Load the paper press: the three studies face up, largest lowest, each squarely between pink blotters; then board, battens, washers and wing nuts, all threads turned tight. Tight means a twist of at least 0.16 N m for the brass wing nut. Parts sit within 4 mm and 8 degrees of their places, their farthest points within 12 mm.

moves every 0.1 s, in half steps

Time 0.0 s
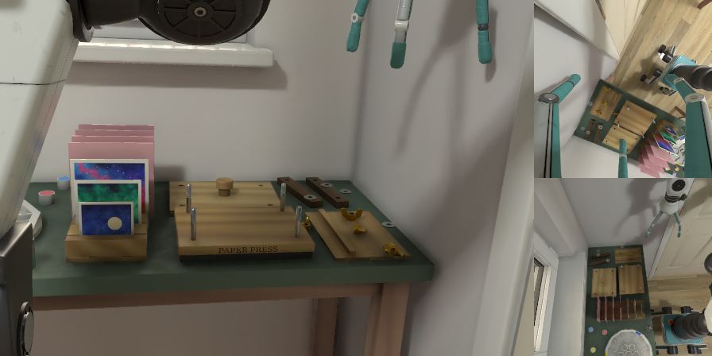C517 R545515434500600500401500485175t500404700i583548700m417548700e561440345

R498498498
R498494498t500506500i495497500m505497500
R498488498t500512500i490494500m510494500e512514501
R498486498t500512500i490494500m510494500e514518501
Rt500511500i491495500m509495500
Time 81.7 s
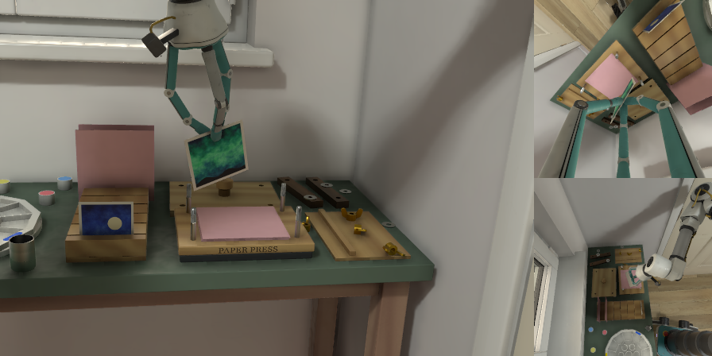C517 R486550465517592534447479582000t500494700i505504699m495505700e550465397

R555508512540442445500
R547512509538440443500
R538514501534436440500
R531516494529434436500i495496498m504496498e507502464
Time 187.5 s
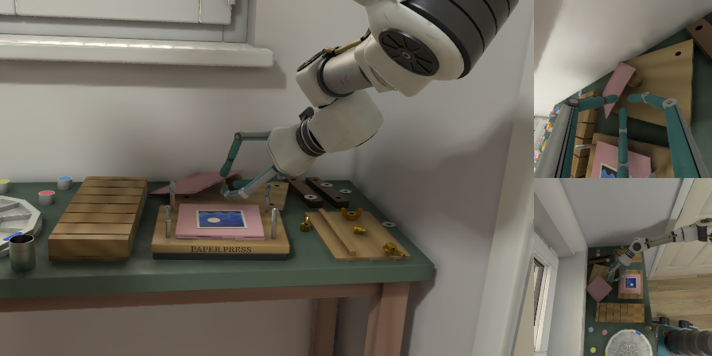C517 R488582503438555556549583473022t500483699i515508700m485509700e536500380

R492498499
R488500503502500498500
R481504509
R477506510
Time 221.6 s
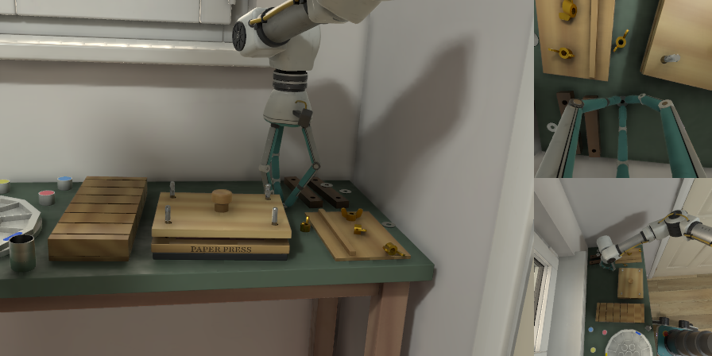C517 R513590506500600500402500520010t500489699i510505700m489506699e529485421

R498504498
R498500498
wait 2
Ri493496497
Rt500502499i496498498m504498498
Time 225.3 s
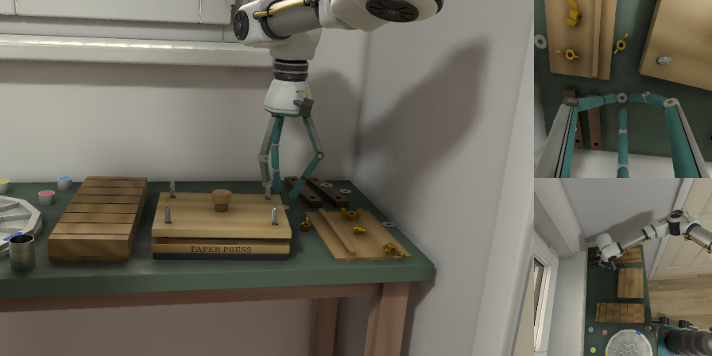C517 R513586505500600500402500520025t500481699i516509699m484509700e536491419

Re510530499
R498498498e510528499
Re508524499
R498498498e506520500
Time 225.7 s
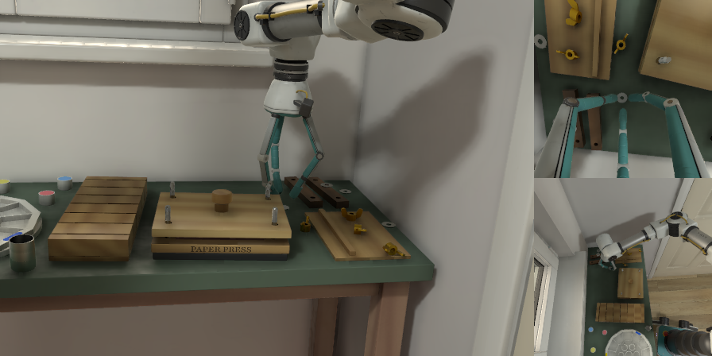C517 R513586505500600500402500520025t500481699i516509699m484509700e538496418

Re504514500
hold
hold
hold
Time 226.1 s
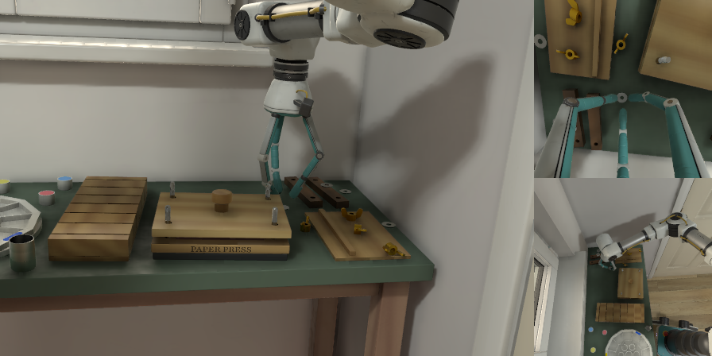C517 R513586506500600500402500520025t500481699i516509699m484509700e538498418

R506494506500506500500
R515488517500514500500
R535480539500534500500
R552476558500554500500
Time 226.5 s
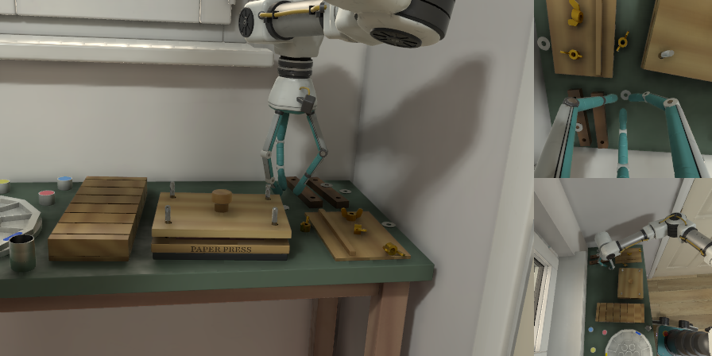C517 R514585507500600500403500525025t500481699i516509699m484509700e537497420

R569476577500574500500
R578480586500584498500
R576488586500582498500
R569494575500572498500
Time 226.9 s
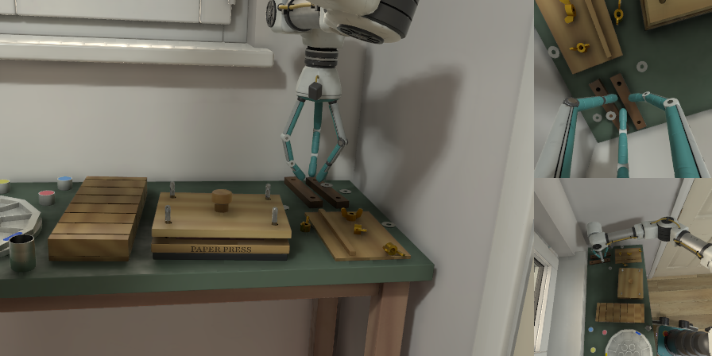C517 R528581523499600499426500568025t500481699i516509699m484509700e529497431

R550498556502552498500
R534500535502532498500
R517498515
hold
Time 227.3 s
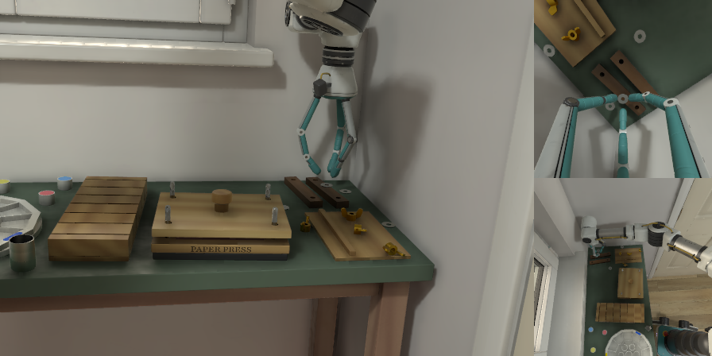C517 R535582531499600500444500583025t500481699i516509699m484509700e520496440

hold
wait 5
R496496496
hold
hold
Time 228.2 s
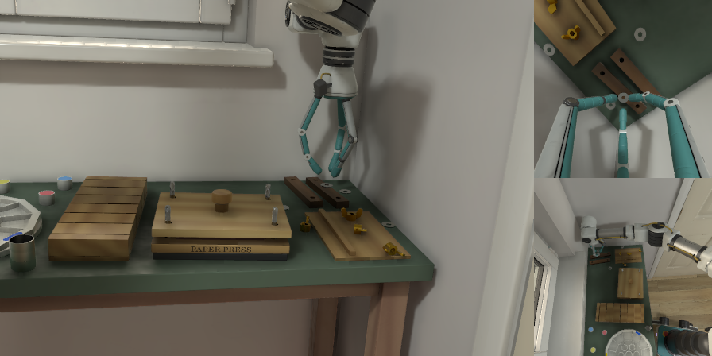C517 R535582531500600500445500583025t500481699i516509699m484509700e521496440

hold
R496502496
R496508498
R496516498
R496522498
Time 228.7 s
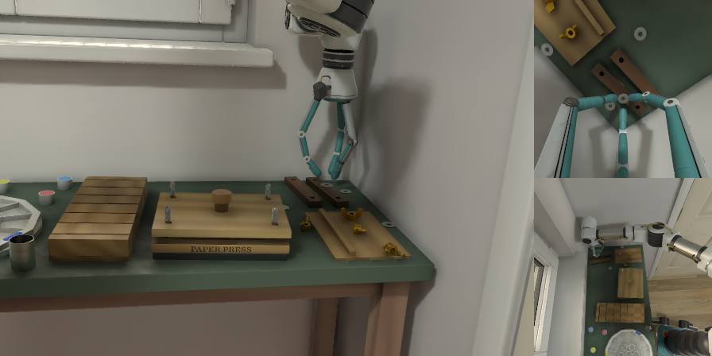C517 R535583531500600500445500584025t500481699i516509699m484509700e520497440

R496522498
R496520498
R496512498
R496508496
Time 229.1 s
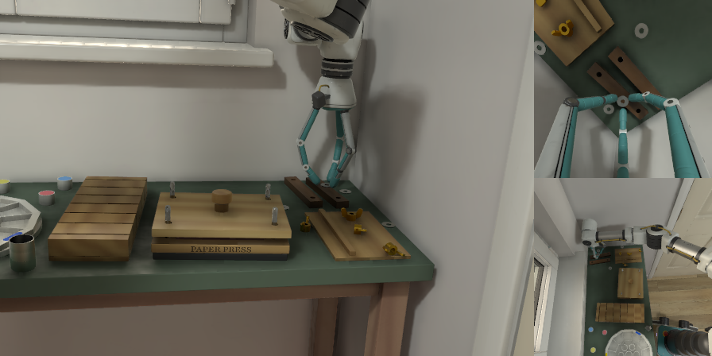C517 R535587531500600500445500583025t500481699i516509699m484509700e518499441

R498502496
hold
Rt500502500i498499500m503498500
Rt500504500i496498500m505497500
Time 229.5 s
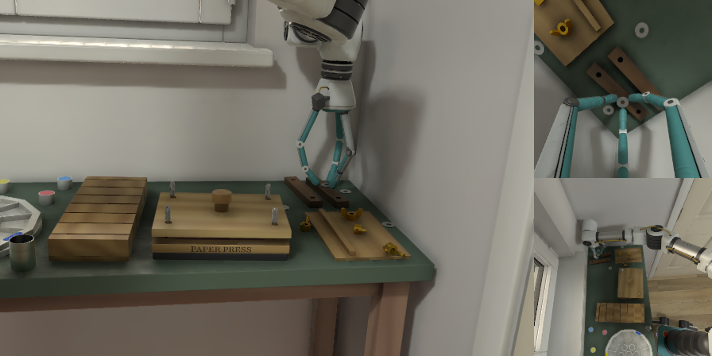C517 R535588531500600500445500583024t500482699i516510699m484509700e518499441

hold
Rt500504500i496498500m505497500
Rt500504500i497498500m505497500
Rt500504500i497498500m501500499
